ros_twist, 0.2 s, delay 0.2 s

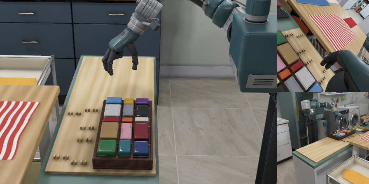R 484 1 1025, -3 1 -100, 93 37 -2, 71, tips 15 4 124, 23 89 125, 6 89 125, -10 41 64, -22 40 58. Base. Camera 411 1326 1647, 1 -88 -47, -100 -2 1

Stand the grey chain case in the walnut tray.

twist: {linear: {x: 0.054, y: -0.045, z: 0.000}, angular: {x: 0.01, y: -0.03, z: 1.46}}
gripper: {position: 0.071}
thumb: {thumb_x: 0.000, thumb_y: 0.000, thumb_z: 0.000}
index: {index_x: 0.000, index_y: 0.000, index_z: 0.000}
middle: {middle_x: 0.000, middle_y: 0.000, middle_z: 0.000}
ring: {ring_x: 0.000, ring_y: 0.000, ring_z: 0.000}
little: {little_x: 0.000, little_y: 0.000, little_z: 0.006}
cmd_vel: {linear: {x: 0.000, y: 0.000}, angular: {z: 0.00}}
